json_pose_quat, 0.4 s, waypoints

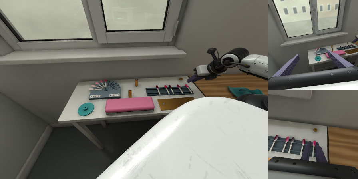R 250 -650 86, 42 -30 -86, -59 -81 0, 20. L 327 237 367, 70 -64 -32, -67 -74 2, 128. Base. Head -40 45. Camera 132 -52 469, 55 -45 -71, -64 -77 0
{"right": {"position": [0.250, -0.650, 0.086], "rotation": [0.081, 0.916, -0.301, 0.253], "gripper": 0.020}, "left": {"position": [0.327, 0.237, 0.367], "rotation": [0.215, 0.762, -0.287, 0.540], "gripper": 0.128}, "base": [0.000, 0.000, 0.000], "head": [-0.691, 0.783]}

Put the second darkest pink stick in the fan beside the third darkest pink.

{"right": {"position": [0.243, -0.656, 0.030], "rotation": [0.083, 0.916, -0.301, 0.253]}, "head": [-0.689, 0.782]}
